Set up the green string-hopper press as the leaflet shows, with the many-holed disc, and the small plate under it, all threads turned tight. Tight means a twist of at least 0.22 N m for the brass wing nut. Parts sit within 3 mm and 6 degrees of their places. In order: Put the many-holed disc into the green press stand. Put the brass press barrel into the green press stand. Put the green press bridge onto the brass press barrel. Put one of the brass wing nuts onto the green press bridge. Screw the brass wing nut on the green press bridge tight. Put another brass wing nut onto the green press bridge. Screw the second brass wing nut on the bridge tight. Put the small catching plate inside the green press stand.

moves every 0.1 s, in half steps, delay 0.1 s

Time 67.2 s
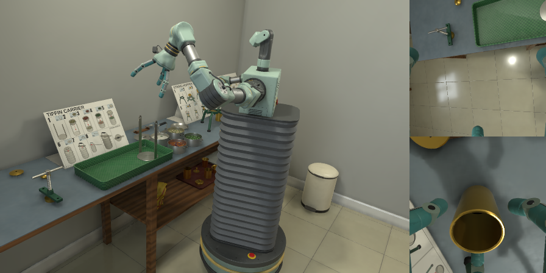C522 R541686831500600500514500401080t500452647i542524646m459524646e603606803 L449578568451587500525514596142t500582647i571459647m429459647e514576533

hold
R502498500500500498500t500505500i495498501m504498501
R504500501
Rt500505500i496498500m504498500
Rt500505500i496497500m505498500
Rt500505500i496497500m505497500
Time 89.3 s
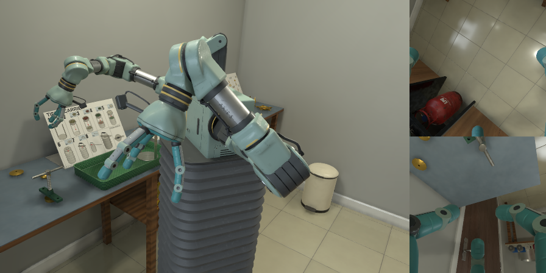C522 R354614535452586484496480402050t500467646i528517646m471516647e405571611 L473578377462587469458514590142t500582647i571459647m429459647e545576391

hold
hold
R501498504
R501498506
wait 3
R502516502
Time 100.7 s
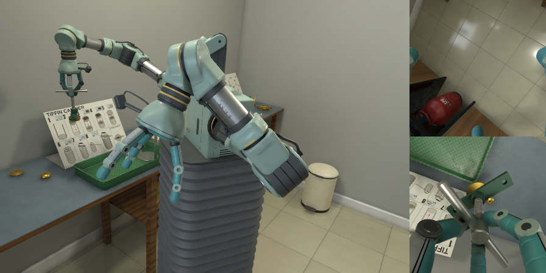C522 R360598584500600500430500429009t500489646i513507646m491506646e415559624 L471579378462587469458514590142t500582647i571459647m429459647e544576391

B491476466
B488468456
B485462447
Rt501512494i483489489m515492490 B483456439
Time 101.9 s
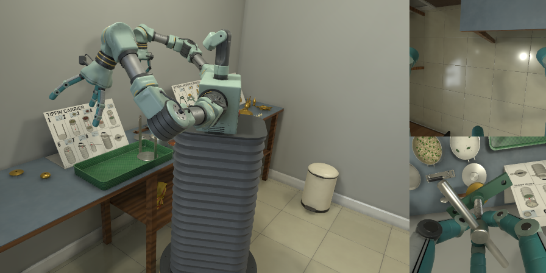C522 R419599717500600500403500475008t500489647i513507646m491506646e482559718 L408578483452587493510514598142t500582647i571459647m429459647e481576452

B474440415
B476443419
Rt501512494m514492491 B478446424
Rt501512494 B480450430
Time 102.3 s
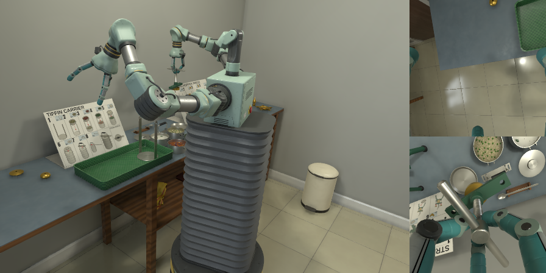C522 R465599761500600500400500498008t500489647i513507646m491506646e528559748 L401578536451587504533514593142t500582647i571459647m429459647e463576490

Rt501512494i482489489 B482455437
Rt501512494 B485461445
Rt501512494i482489488 B487467454
Rt501512494 B490473463
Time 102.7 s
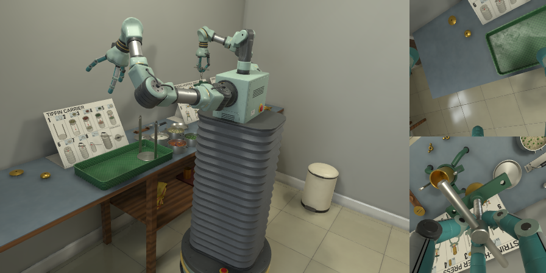C522 R505599786500600500401500515008t500489647i513507647m491506646e566558763 L403578575453587512548514586142t500582647i571459647m429459647e456576521

Rt501512494 B493480473
Rt501512494 B496488483
Rt501512493
Rt501512493
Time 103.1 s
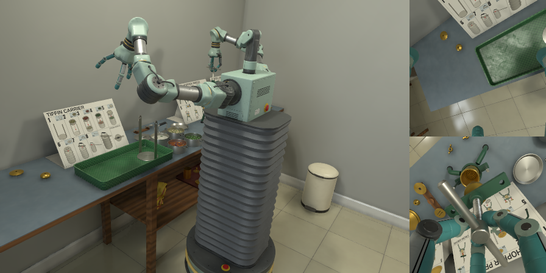C522 R522599794500600500402500522008t500489647i513507646m491506646e585558768 L406578591454587515554514583142t500582647i571459647m429459647e455576536

Rt501512493
Rt501512494i483490489
Rt501512494m514493491
Rt501512494
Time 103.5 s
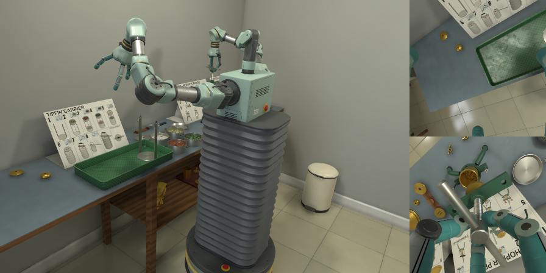C522 R521598793500600500402500522008t500489646i513507646m491506646e584558768 L405579590454587516554514583142t500582647i571459647m429459647e455576536

Rt502512494i482489488
Rt502512494
Rt502512494
Rt502512494
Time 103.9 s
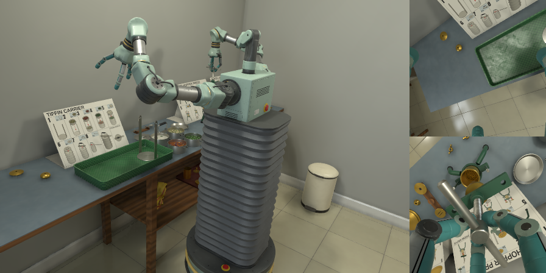C522 R522599794500600500402500522008t500489646i513507646m491506646e585559768 L405578590454587515554514583142t500582647i571459647m429459647e455576536

Rt502512494
Rt502512494
Rt502512494
Rt502512494
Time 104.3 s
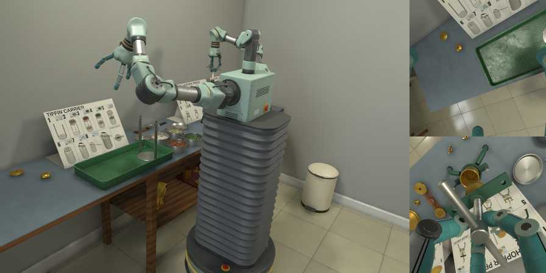C522 R521599794500600500402500522008t500489646i513507646m491506646e584559768 L405578590454587516554514583142t500582647i571459647m429459647e455576536

R509494497t502512494
R517498496t502512494
R527510496500502500500t502512494m513493492
R535528495500504500500t502512494
R535544495t502512494
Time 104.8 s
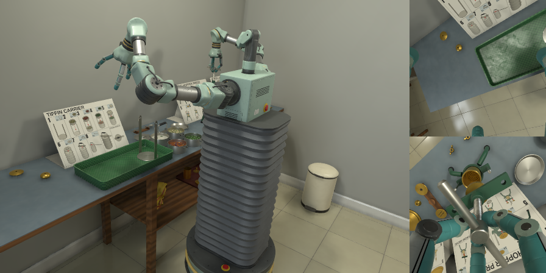C522 R523600793500600500403500522008t500489646i513507646m491506646e586559768 L405578590454587516554514583142t500582647i571459647m429459647e455576536

R529554496500504500500t502512494
R521552497500504500500t502512494
R512542498t502512494
R507526497t502512494
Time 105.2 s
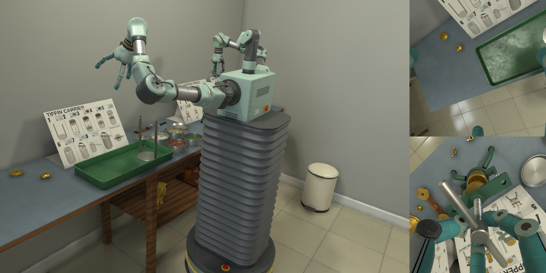C522 R528609793500600500403500525008t500489646i513507646m491506646e592565770 L405578590454587516554514583142t500582647i571459647m429459647e455576536

Rt502512494
Rt502512494
R503494496t502512494
Rt502512494
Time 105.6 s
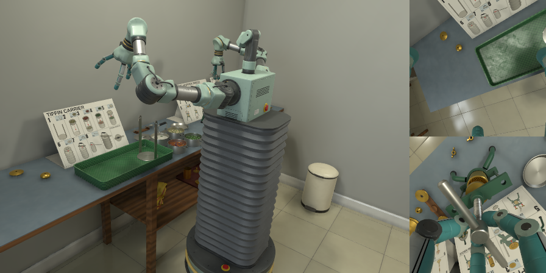C522 R528612793500600500403500525008t500489646i513507646m491506646e593567770 L405578590454587515554514583142t500582647i571459647m429459647e455576536

Rt502512494
Rt502512494
R502502498500502502500t502512494
R502516498499504506500t502512494
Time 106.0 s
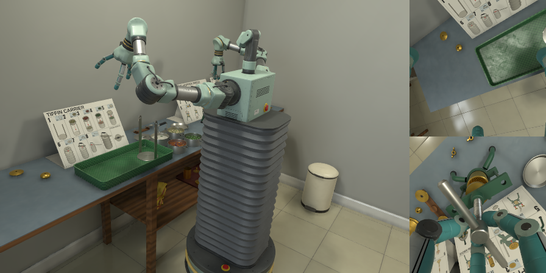C522 R528612793500600500403500525008t500489646i513507646m491506646e593568770 L405578590454587516554514583142t500582647i571459647m429459647e455576536

R504530499t502512494
R504536499499504506500t502512494
R504530499t502512494
Rt502512494
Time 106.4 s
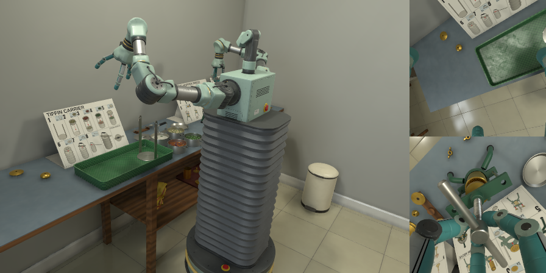C522 R528617793498600500404498527008t500489646i513507646m491506646e595571771 L405578590454587516554514583142t500582647i571459647m429459647e455576536

Rt502512494
Rt502512494
Rt502512494
Rt502512494
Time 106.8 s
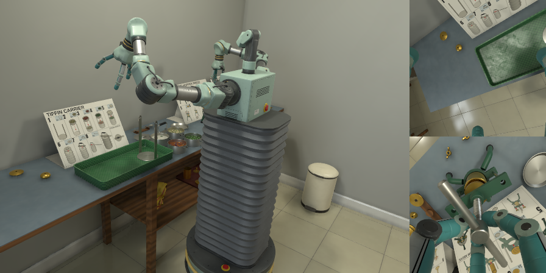C522 R528619793497600500404497527008t500489646i513507646m491506646e596573771 L405578590454587515554514583142t500582647i571459647m429459647e455576536

Rt502512494
R502496498t502512494
R500502498t502512494
R500506498t502512494m513494492
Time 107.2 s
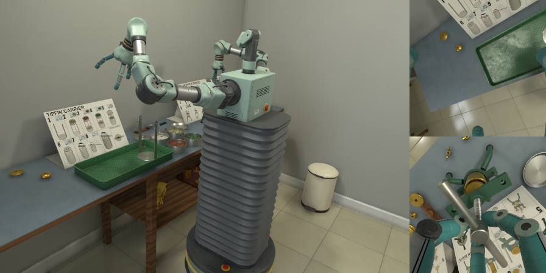C522 R528619793497600500404497527008t500489646i513507646m491506646e596573771 L405578590454587516554514583142t500582647i571459647m429459647e455576536

R500508498t502512494
R502508498t502512494
R502508498t502512494
R503508496t502512494
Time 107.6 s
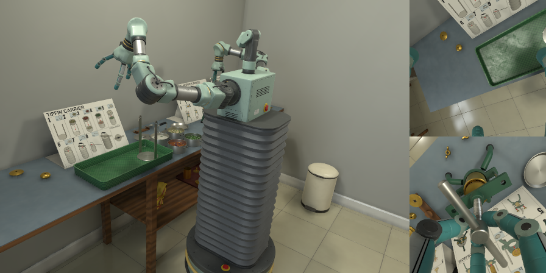C522 R528621794497600500404497527008t500489646i512507646m491506646e596574771 L405578590454587516554514583142t500582647i571459647m429459647e455576536

R503508496t502512494
R503508496t502512494
R503508496t502512494
R500508498t502512494
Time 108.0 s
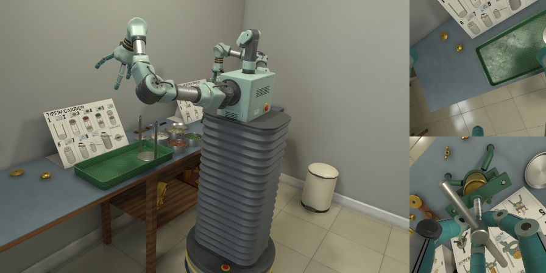C522 R528624793497600500404497527008t500489646i512507646m491506646e596575772 L405578590454587516554514583142t500582647i571459647m429459647e455576536

R500508498t502512494
R500508498t502512494
R503508496t502512494
R503504496t502512494
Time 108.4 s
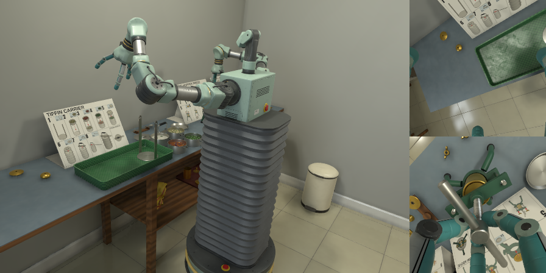C522 R528626794497600500404497527008t500489646i512507646m490506646e597576772 L405578590454587516554514583142t500582647i571459647m429459647e455576536

Rt502512494
Rt502512494
R502496498498500500500t502512494
Rt502512494
Rt502512494
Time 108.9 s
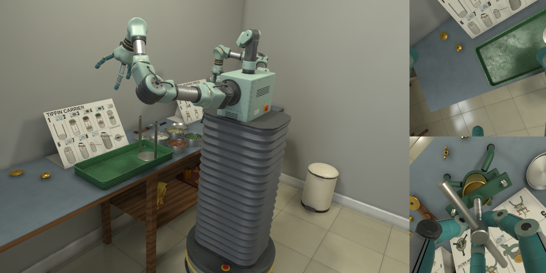C522 R528627793497600500404497527008t500489646i512507646m490506646e597577772 L405578590454587516554514583142t500582647i571459647m429459647e455576536

Rt502511495i483490489
R502500498t501505498i492495496m506497497
Rt500499500i500500501m499500500
Rt500498500i501501500m499501500
Rt500497500i502501500m498501500
Rt500497499i503502499m497502499
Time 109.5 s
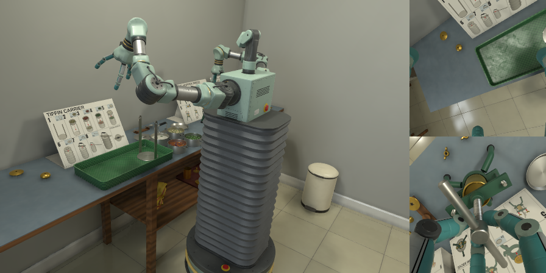C522 R528627793497600499404497527012t500487647i514508647m489506647e597577772 L405578590454587516554514583142t500582647i571459647m429459647e455576536

Rt500491500i508504500m492505500
Rt500489500i509505500m490506500
Ri506503500
hold
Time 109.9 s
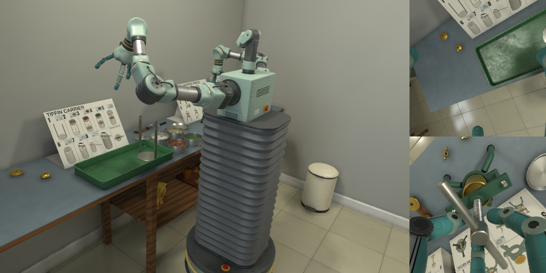C522 R528627793497600499404498527028t500478647i520511647m482511646e596577772 L405578590454587516554514583142t500582647i571459647m429459647e455576536

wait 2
R502496498
R502494498
R502492498
R502486498
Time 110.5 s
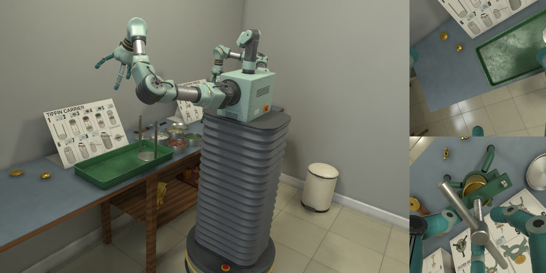C522 R528627793497600499404498527036t500474647i523513647m478513646e597577772 L405578590454587516554514583142t500582647i571459647m429459647e455576536

R502474498
R500458498
R500442498
R502438498
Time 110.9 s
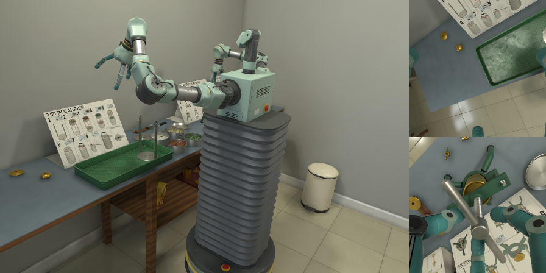C522 R528624793497600499404497527036t500474647i523513647m478513646e596575772 L405578590454587516554514583142t500582647i571459647m429459647e455576536

R502442498
R502460498
R502476498
hold
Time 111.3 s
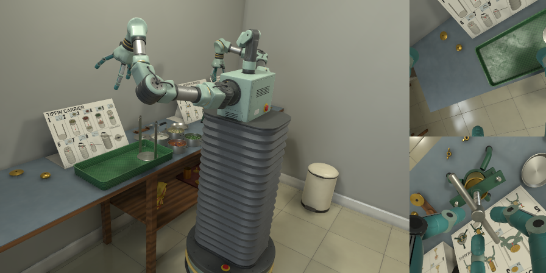C522 R528616793497600499404497527036t500474647i523513647m478513646e595571771 L405578590454587516554514583142t500582647i571459647m429459647e455576536

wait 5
R502498500
hold
hold
hold
R517492482502494500500t500501500i498500500m501499500
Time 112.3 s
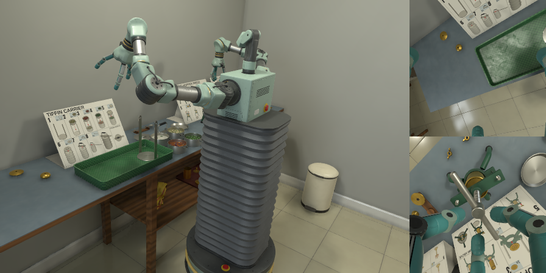C522 R528615793497600499404497527036t500474647i523513647m478513646e595571771 L405578590454587516554514583142t500582647i571459647m429459647e455576536

R536486463502490500500i499500500
R561480432502482500500
R581480409500476500500
R590492388500472500500
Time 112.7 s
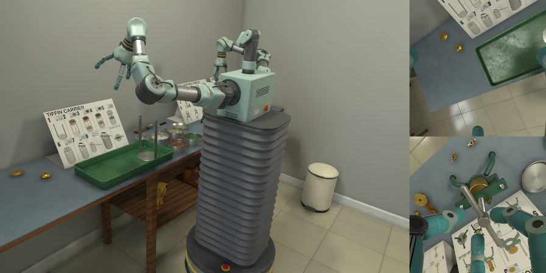C522 R533613788497600500402497522034t500475647i522513647m479512646e600571770 L405578590454587516554514583142t500582647i571459647m429459647e455576536

R589514382500470498500
R576550386500468498500
R560586400500468498500
R540616421498468498500
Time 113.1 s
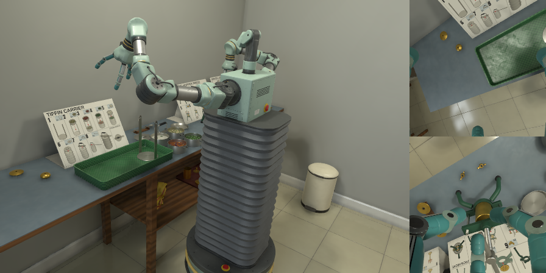C522 R546616770497600500400497506034t500475647i522513647m479512646e614576768 L405578590454587516554514583142t500582647i571459647m429459647e455576536

R523636443498468498500e527544494
R508646463498468498500
R497652477498468498500
R489654490500470500500
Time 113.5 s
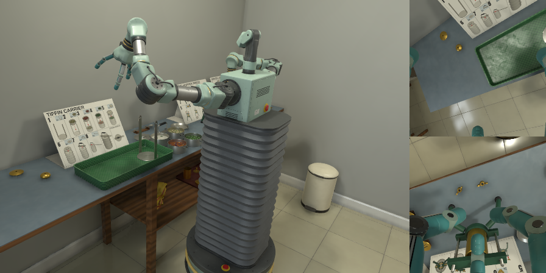C522 R549637762499600500401499489034t500475647i522513647m479512646e620584767 L405578590454587516554514583142t500582647i571459647m429459647e454576536

R484654500500470500500
R479652505500470500500
R478646511500470500500e447526516
R480624511500474500500
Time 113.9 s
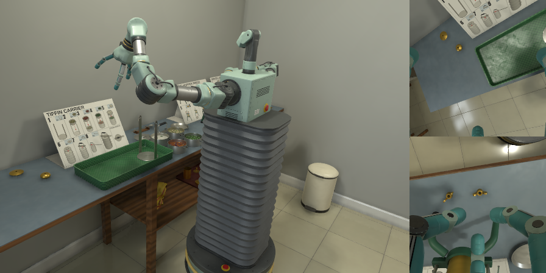C522 R547661762500600500404500473034t500475647i522513647m479512646e616589769 L405578590454587516554514583142t500582647i571459647m429459647e454576536

R484596510502478500500
R491558505
hold
R500508500500498502500
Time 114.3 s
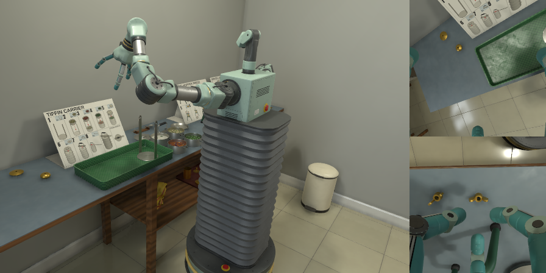C522 R544676763501600500408501462034t500475647i522513647m479512646e609592771 L405578590454587516554514583142t500582647i571459647m429459647e454576536

hold
R502498500
hold
R502500500
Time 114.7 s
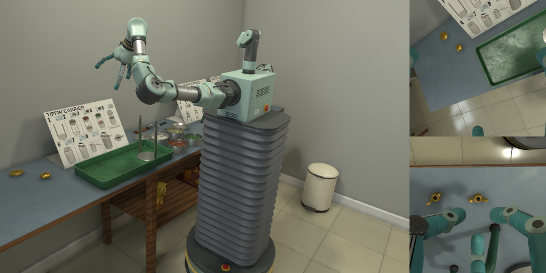C522 R544677763500600500408500461034t500475647i522513647m479512646e609592771 L405578590454587516554514583142t500582647i571459647m429459647e455576536

R502518500499500504500
R500540500499502508500
R500568500496502512500
R502586498496502514500
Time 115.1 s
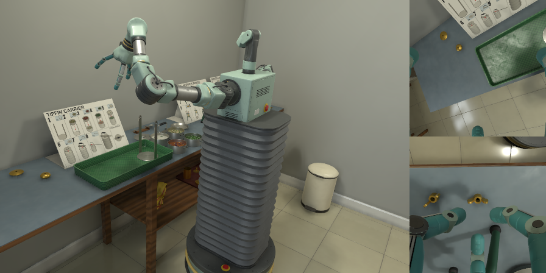C522 R544680763498600499408498462034t500475647i522513647m479512646e609593771 L405578590454587516554514583142t500582647i571459647m429459647e455576536

R502586498496500512500
R502574498
R502560500
R502548498500500502500
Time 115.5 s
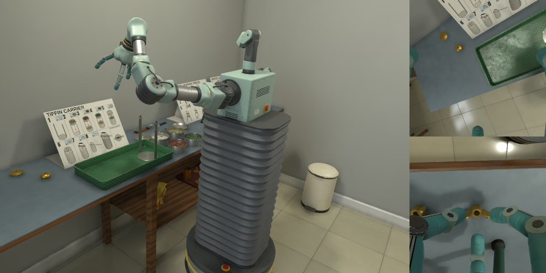C522 R543693763493600497408492462034t500475647i522513647m479512646e609598771 L405578590454587516554514583142t500582647i571459647m429459647e455576536

R502532498e483508504
hold
hold
hold
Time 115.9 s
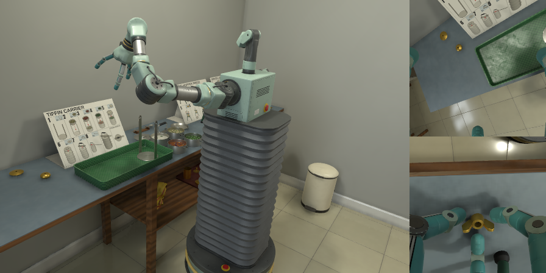C522 R543699763492600497408492462034t500475647i522513647m479512646e606601771 L405578590454587516554514583142t500582647i571459647m429459647e455576536

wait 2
R500500498t500505500i496498500m504498500
R500502498
Rt500505500i496497500m504498500
Rt500505500i496497500m504498500
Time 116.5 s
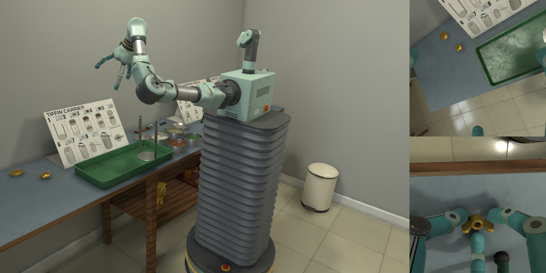C522 R543699763492600497408492462027t500479647i519511647m481511646e606601771 L405578590454587516554514583142t500582647i571459647m429459647e455576536

R500498500500498502500t500505500i496497500m504498500
Rt500505500i495498500m504498500
R502498500t500505500i495498500m504497500
Rt500505500i495498500m504497500
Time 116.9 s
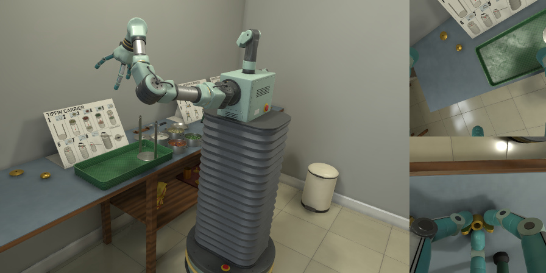C522 R543699763491600497408491462016t500485647i514508647m486509647e606601771 L405578590454587516554514583142t500582647i571459647m429459647e455576536

Rt500500499i495497500m500500499
Rt500499499i494497499m500500499
Rt500502499i498499499m503498499
Rt500507498i493496496m509495497
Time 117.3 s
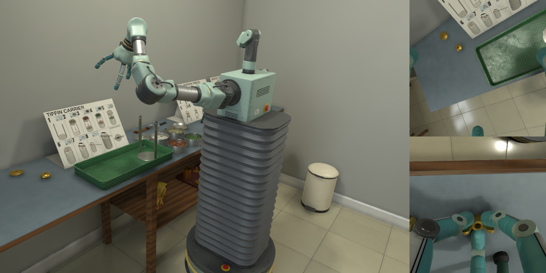C522 R543699763491600497408491461013t500486647i511506648m485509647e606601771 L405578590454587516554514583142t500582647i571459647m429459647e455576536

Rt500510496i490494493m513493494
hold
R500496498i490495494m512493494
R500480498t500509496m512492493
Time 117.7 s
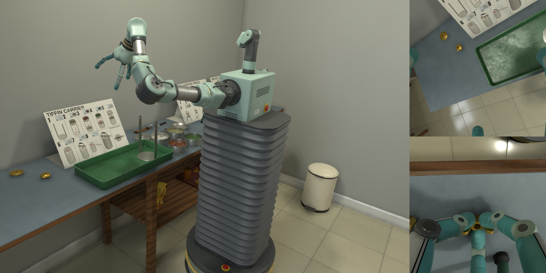C522 R543699763491600497408491462010t500488646i510505646m487508647e606601771 L405578590454587516554514583142t500582647i571459647m429459647e454576536

R505460497
R515434494500498500500m513492493
R532414491502492500500
R553400486500486500500t500510495i490495494
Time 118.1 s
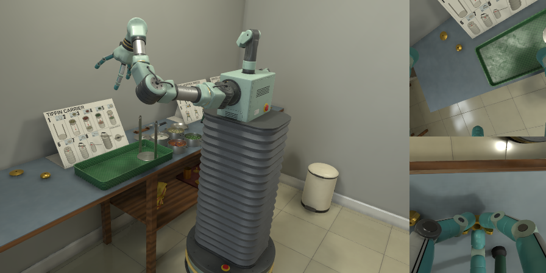C522 R544695763491600497408491461010t500488647i509505646m487508647e608599771 L405578590454587516554514583142t500582647i571459647m429459647e455576536

R571390487500480500500i489495494m514491492
R577382498500478500500t500511494i488494493m515490491
R575378512500476498500m516490491
R560374531500474498500
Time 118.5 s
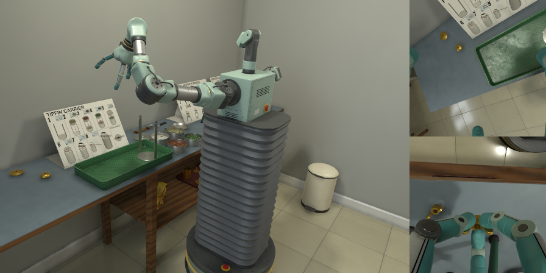C522 R553679761491600497412491454009t500488646i509505646m487508647e623595766 L405578590454587516554514583142t500582647i571459647m429459647e455576536

R543374547500474498500
R522378568498474500500
R504384582498474500500
R481394594498474500500
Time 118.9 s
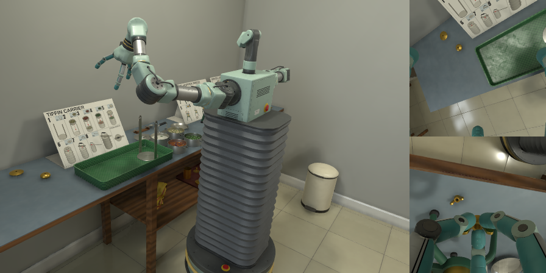C522 R561660768492600496419491442009t500488646i509505646m487508647e634593760 L405578590454587516554514583142t500582647i571459647m429459647e454576536

R464406602500474500500
R445420607500474500500
R431434607500474500500e398460545
R417450605500476500500e386456543
